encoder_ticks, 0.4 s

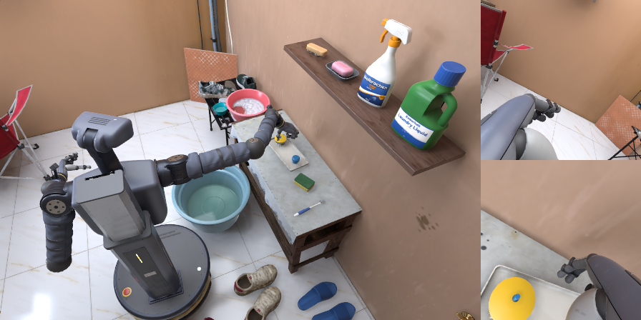R joints 63 91 -77 58 -119 64 -106, 330 -849 695, 0 -1 -100, -10 -100 1, 78, tips 16 0 124, 24 93 126, 6 93 125, -10 40 66, -22 39 59. L joints -20 22 20 143 45 -53 62, 435 233 768, 51 -76 -40, -84 -53 -7, 96, tips 15 12 123, 21 -106 124, 4 -106 125, -13 -107 122, -28 -104 102. Torso joints 450. Base. Camera -701 -243 1847, 62 -20 -76, -31 -95 -1
2767,3082,1172,2703,698,2776,839,78,16,0,124,24,93,126,6,93,125,-10,40,66,-22,39,59,1823,2293,2281,3679,2563,1444,2751,96,15,12,123,21,-106,124,4,-106,125,-13,-107,122,-28,-104,102,450,0,0,2048

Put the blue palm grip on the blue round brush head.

2724,3216,1101,2787,845,2579,643,78,16,1,124,24,93,126,6,94,125,-10,40,66,-21,39,59,1824,2293,2280,3679,2563,1444,2752,96,15,12,123,21,-106,124,4,-106,125,-13,-107,122,-28,-104,102,450,0,0,2048
